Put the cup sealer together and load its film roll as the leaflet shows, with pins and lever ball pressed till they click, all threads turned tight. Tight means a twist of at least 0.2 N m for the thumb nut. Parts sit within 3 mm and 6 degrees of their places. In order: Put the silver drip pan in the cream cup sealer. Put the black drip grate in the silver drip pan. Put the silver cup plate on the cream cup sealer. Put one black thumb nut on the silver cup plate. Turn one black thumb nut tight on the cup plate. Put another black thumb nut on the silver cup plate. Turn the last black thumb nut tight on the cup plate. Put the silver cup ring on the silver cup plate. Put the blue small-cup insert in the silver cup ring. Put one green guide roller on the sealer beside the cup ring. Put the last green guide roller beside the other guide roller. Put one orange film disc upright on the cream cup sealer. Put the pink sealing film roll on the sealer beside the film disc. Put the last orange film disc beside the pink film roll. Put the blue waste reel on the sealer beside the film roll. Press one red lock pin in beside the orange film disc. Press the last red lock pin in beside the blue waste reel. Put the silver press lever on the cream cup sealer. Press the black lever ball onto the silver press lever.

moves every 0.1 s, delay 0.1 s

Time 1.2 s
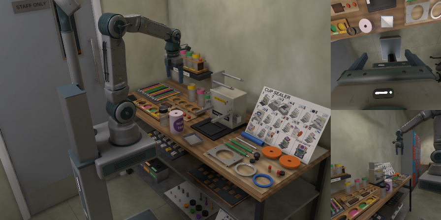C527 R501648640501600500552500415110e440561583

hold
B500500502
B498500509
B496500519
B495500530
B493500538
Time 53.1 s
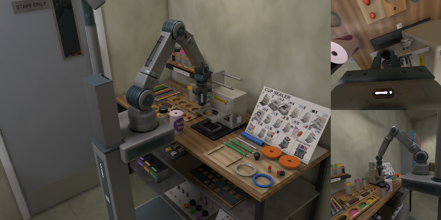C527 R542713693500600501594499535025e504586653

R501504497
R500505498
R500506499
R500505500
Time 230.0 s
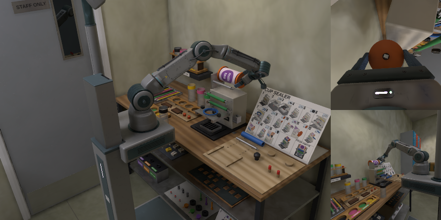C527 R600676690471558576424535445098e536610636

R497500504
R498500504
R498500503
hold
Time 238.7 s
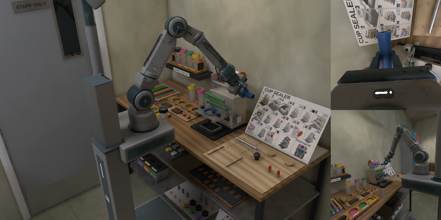C527 R599684659552576538438565456031e506578630

R497500504
R497500504
R497500504
R497500504
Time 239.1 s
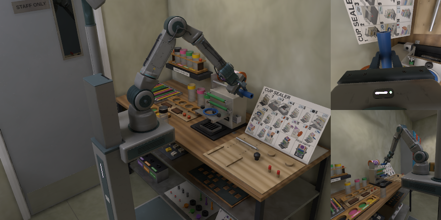C527 R598684661552576538438565456031e505577631

R497500504
R497500504
hold
hold
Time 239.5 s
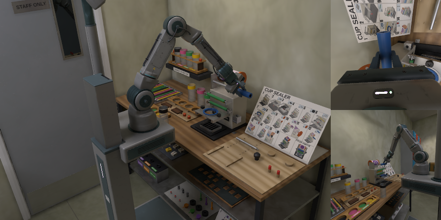C527 R597684662552576538438565455031e505577631

hold
R496499506
R491499513
R485499521
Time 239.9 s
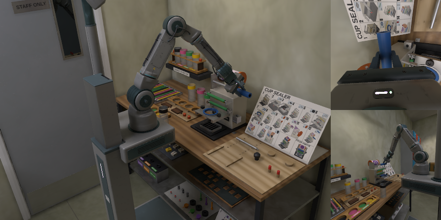C527 R596684664552576538438564455031e504577632

R481500527
R479499530
R479499530
R478499531
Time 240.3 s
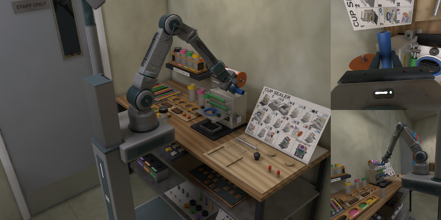C527 R588684675552576538438564455031e500575634

R479499531
R480499529
R483498525
R488498518
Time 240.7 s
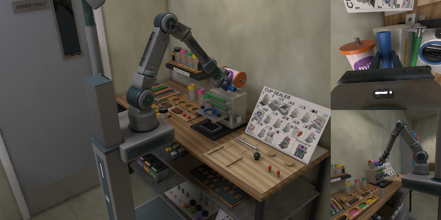C527 R579684687552577538438564456031e495575640

R492499512
R495499507
R496499506
hold
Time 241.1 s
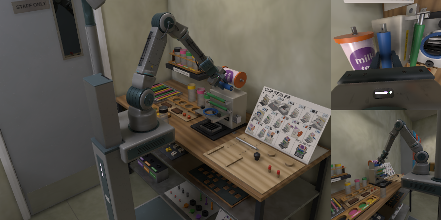C527 R576684692552577538438564456031e492575643

hold
hold
R500499501500500499510
hold
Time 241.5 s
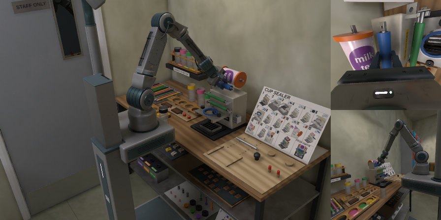C527 R575684692552577538438564456031e491575644

hold
hold
hold
hold
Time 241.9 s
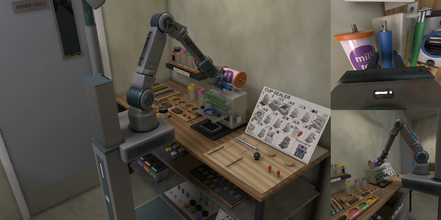C527 R575684693552576538438565456041e490575645

R496495497
R492489493
R491486490500499500500
R492489487499498500500
R497494478497494500500
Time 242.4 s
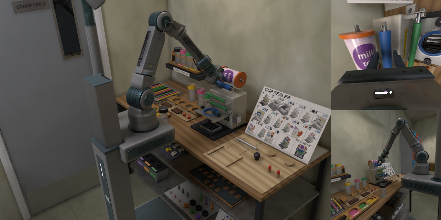C527 R573680690552576538439565455041e488572640

R501498467495488499500
R506502453492483498500
R508508445490479498500
R511514442490478498500
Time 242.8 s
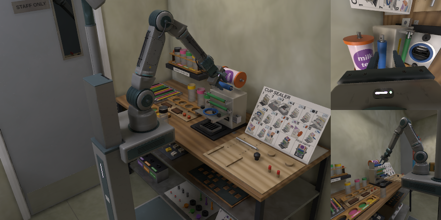C527 R573678677548578540448562442041e490569629

R514520442490477497489
R517526444490477497500
R518529446489477497500
R519530447489478497500
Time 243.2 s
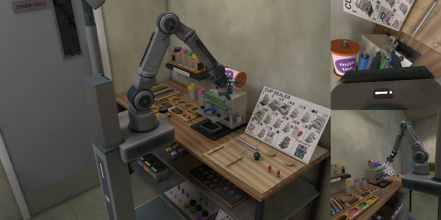C527 R579686653538582543473554420030e499572624

R519529447490478497500
R519529446490478497500
R518529445489478497500
R518529446489478497500
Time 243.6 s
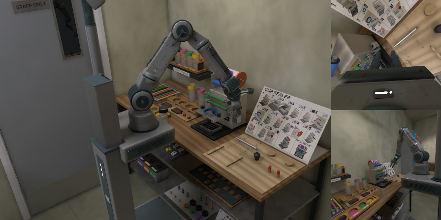C527 R587699631528587541504541409030e515581619

R518528446490478497500
R519529445490478497500
R519529445490478497500
R519529446490478497500
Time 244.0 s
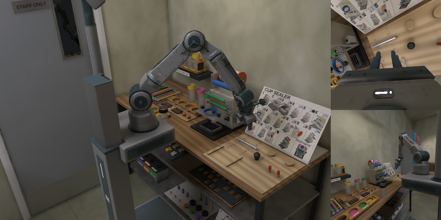C527 R595711608520592535535527410030e529593611

R519528446489478497500
R520529445489478497500
R520528446490478496500
R518526450491480497500e517537479
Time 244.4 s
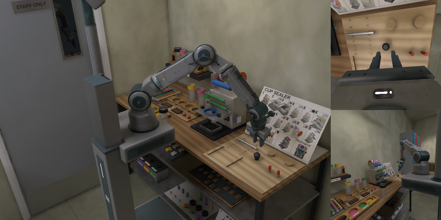C527 R604723585513596526563512424030e539608601

R516522457492483497500
R512516470494488498500
R507510480496493498500
R503505490498497499500
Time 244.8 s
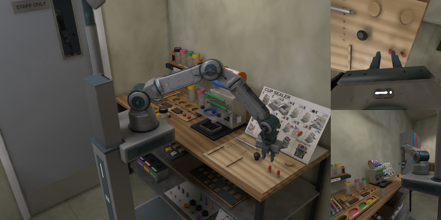C527 R611732567511598519581502441030e545621592

hold
R501500500499500500500
hold
R500500500
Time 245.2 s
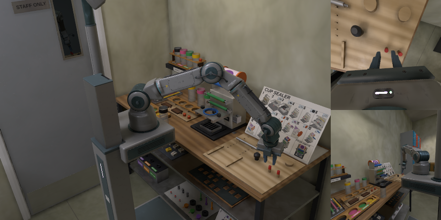C527 R612734565511598517583500443030e545623591

R500504500
R501510500
R501516500
R500519499
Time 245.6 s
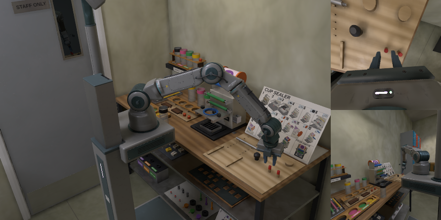C527 R612736565512598517583500444030e546625591

R500517499
R500513500
R500507501
hold
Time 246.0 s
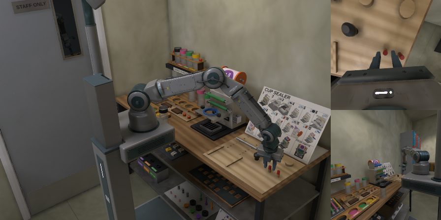C527 R612742564512598517582500443030e547630590

hold
R500500500500500500470
hold
hold
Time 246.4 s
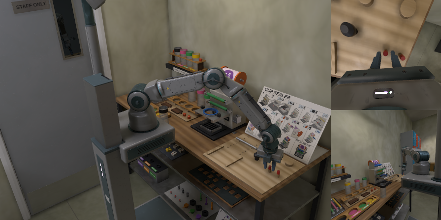C527 R612743565512598517582500443013e547630590

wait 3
R499492500
R500485501
R500480503500499500500
R499481509500497500500
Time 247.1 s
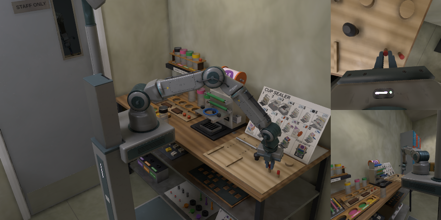C527 R612740565512598517582500443012e547628590

R499479520500494500500
R498477532500491500500e495478521
R498473545500487500500e494475528
R498469553500485500500e491473530
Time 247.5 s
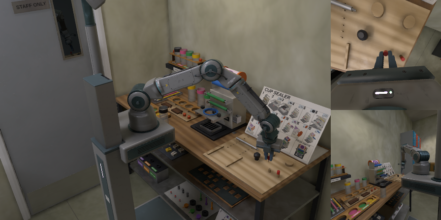C527 R612731572511598518587500450012e545620595

R497467556500484500500e489473530
R497467556501484501500e488476529
R497467556501483501500
R497467556500484500500
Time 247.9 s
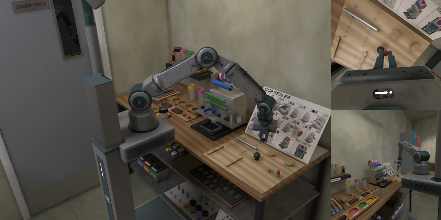C527 R610718595506598520596500471012e540609608

R497467556500484500500
R496467557500484500500
R497467556500484500500
R497467556500484500500
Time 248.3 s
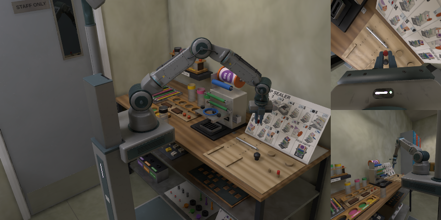C527 R608704619501598521600500494012e534600618

R497466555501483501500
R497467556501483501500e490495522
R497467555500484500500
R497467556500484500500
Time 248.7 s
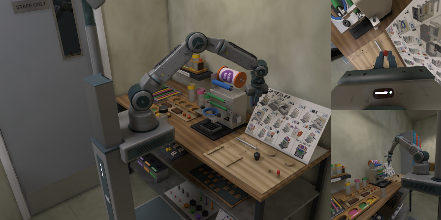C527 R607690642496598521598500518012e529596627

R497466556500484500500
R498467555500484500500
R497468554501484500500
R497470551501485500500
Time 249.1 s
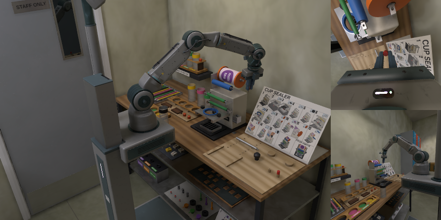C527 R605676665492598519591500541012e527597636

R498476541500488500500
R498483532500491500500
R496493522
R495501513501498500500
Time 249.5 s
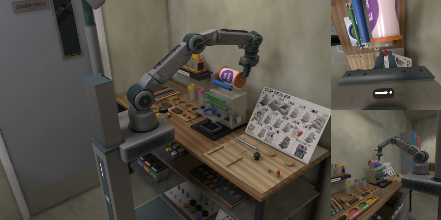C527 R604666683488598517583500556012e528603642

R496503506
hold
hold
hold
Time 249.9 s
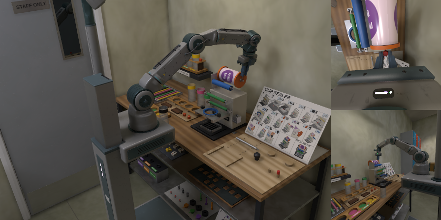C527 R602666687488598518582499558012e528603643

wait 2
R499501501
R498503502
R498505502
R499505501
R500505500
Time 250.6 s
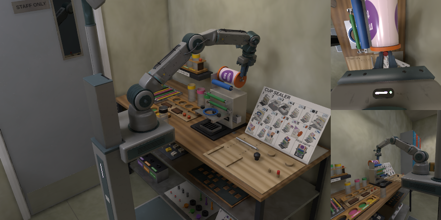C527 R602668687488598518582500558012e528602644

R500506500
R500506500
R500506500
R500506500
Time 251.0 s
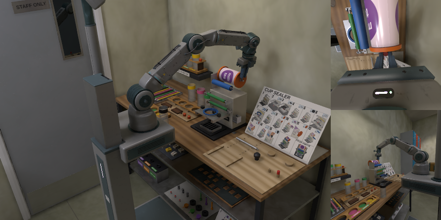C527 R601669687488598518582499558012e528603644

R500507500
R500507500
R500506500
R500506500
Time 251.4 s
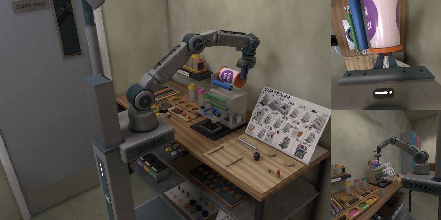C527 R601671687488598518582499558012e528603644

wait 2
R500508500
R500510500
R500511500
R500513500
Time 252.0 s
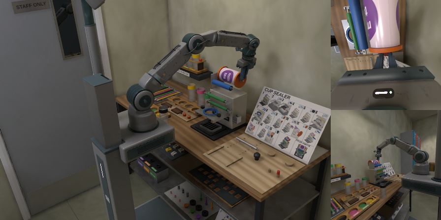C527 R601672687489598518582499558012e528603644

R500512500
R500513500
R500514500
hold
hold
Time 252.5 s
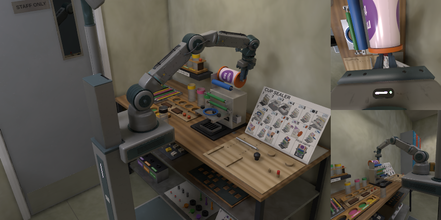C527 R601672687489598519582498558012e528603644

R500510500
R500506500
R500502500
R500499500e498500505
R500498500499500500500
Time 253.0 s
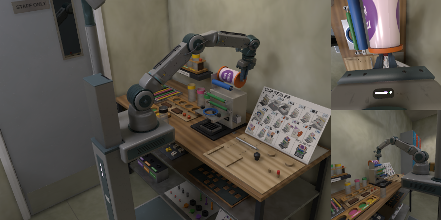C527 R601672687488598518582499558012e528603644

hold
hold
R500498500500500500511
hold
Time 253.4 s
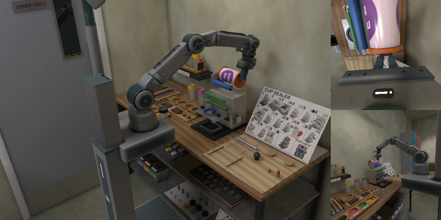C527 R601672687488598517582500558012e527603645

hold
hold
hold
hold
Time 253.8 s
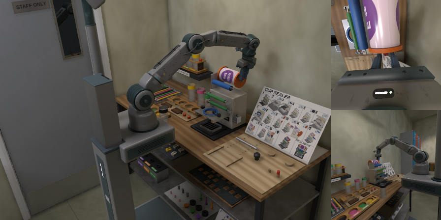C527 R602672687488598517582500558023e527603645

hold
R502494497
R503490494
R504492489500501500500
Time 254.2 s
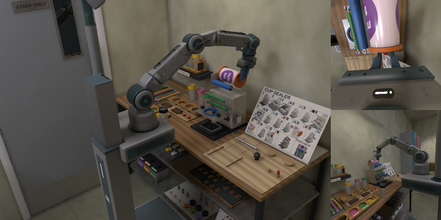C527 R602670687488598517582500558023e528603645

R504499484500502500500
R505509473500504500500
R505516463500505500500
R506523452500507500500
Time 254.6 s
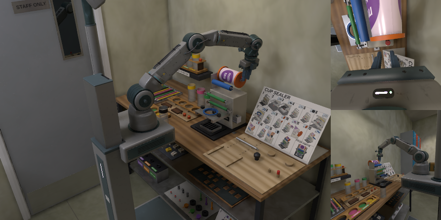C527 R604671678489598517584500555023e528601642

R507526446500508500500
R507528443500509500500
R507528443500509500506
R506528443500509500500
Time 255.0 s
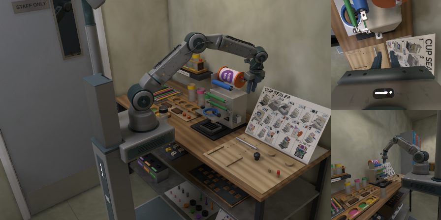C527 R607682656491598519590500544024e529599633

R506529443500509500500
R506529444500509500500e510508480
R506529444500509500500
R506528444500509500500
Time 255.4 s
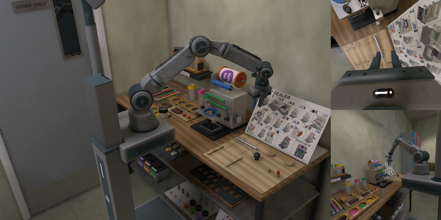C527 R610694632493598520595500532029e533601623

R506528443500509500500
R507528443500509500500
R506528444499508500500
R506528443499508499500
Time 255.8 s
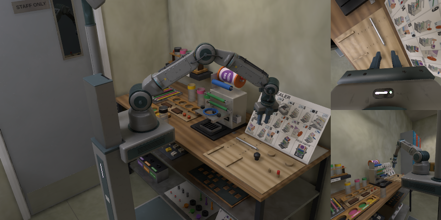C527 R613706608496598521598500520029e539607612

R506528443500509499500
R506528443500509500500e511528472
R506528444500509500500
R506528444500509500500
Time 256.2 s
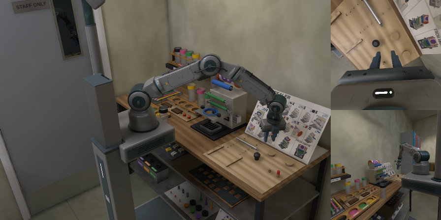C527 R616718584498598521600500507029e544617599

R506527444500509500500
R505525448499508500500
R505522456499506500500
R504516468500504499500
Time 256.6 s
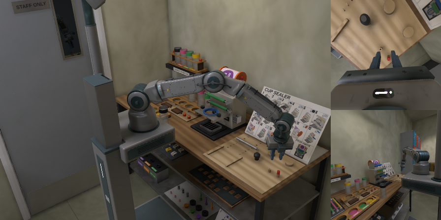C527 R619729562501598521600500495029e547632586

R502511478
R501505490
hold
hold
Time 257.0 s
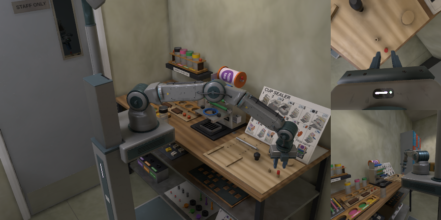C527 R620733554502598521600500493029e547641579

hold
R500505499
R500511499
R500517499
R501519500499500500500
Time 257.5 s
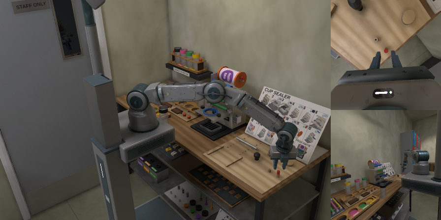C527 R620735554502598521600500493029e547643578

R500518500
R500514501
R499508500
hold
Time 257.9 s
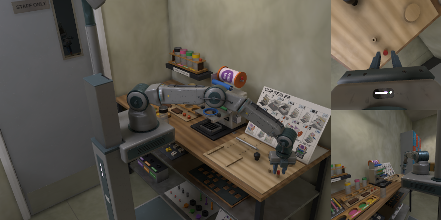C527 R620742554502598520600500493029e548648578

hold
R500500501500500500470
hold
hold
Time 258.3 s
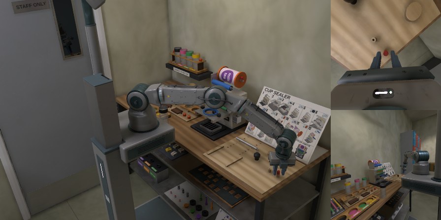C527 R620743554502598520600500493013e548648578

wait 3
R500492499
R500484500
R499479503
R497481509500499500500
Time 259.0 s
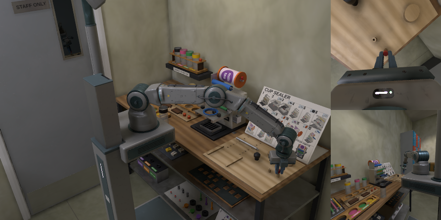C527 R620740554502598520600499493012e547646578

R495480520500497501500e499472517
R491479533500495501500e500465525
R488475546500492500500e497456532
R485472553500491500500e493453534
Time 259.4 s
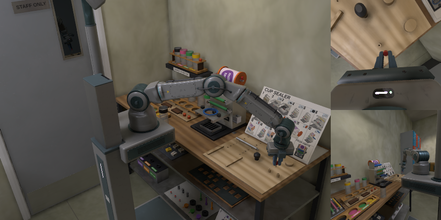C527 R618732562501598521600500497012e547634584

R485470556500491500500e490455535
R485470557501491500500e487459534
R485469557501490500500
R484469557500490501500
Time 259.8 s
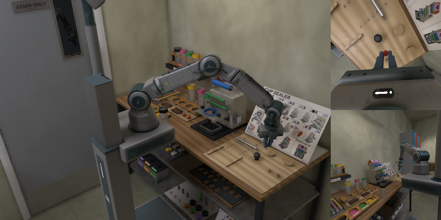C527 R611720585499598521600499510012e543615599

R485469557500491501500
R485470557500491501500
R485470556500491500500
R485470556500490500500
